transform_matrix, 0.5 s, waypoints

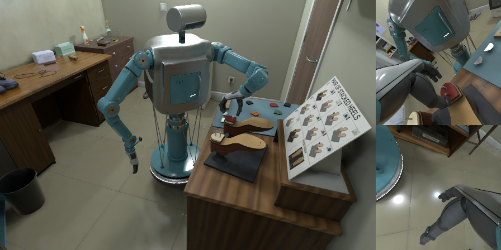R 108 -384 426, -49 -14 -86, 86 4 -50, 96, tips 15 -12 123, 21 106 124, 4 106 125. L 497 91 928, 0 0 -100, 82 57 0, 56, tips 15 -11 124, 24 -82 125, 6 -82 126. Base. Camera 1255 -525 1476, -75 37 -55, 44 90 1
right matrix: -0.106 0.863 -0.494 0.108 0.990 0.042 -0.138 -0.384 -0.098 -0.504 -0.858 0.426; gripper: 0.096; thumb: 0.015 -0.012 0.123; index: 0.021 0.106 0.124; middle: 0.004 0.106 0.125
left matrix: -0.573 0.819 0.002 0.497 0.819 0.573 -0.004 0.091 -0.005 -0.001 -1.000 0.928; gripper: 0.056; thumb: 0.015 -0.011 0.124; index: 0.024 -0.082 0.125; middle: 0.006 -0.082 0.126
base: 0.000 0.000 0.000

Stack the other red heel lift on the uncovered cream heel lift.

right matrix: -0.105 0.866 -0.490 0.108 0.990 0.044 -0.134 -0.384 -0.095 -0.499 -0.862 0.425
left matrix: -0.641 0.767 -0.001 0.451 0.767 0.641 -0.008 0.203 -0.006 -0.006 -1.000 0.948; gripper: 0.057; index: 0.024 -0.081 0.125
base: 0.000 0.000 -0.001
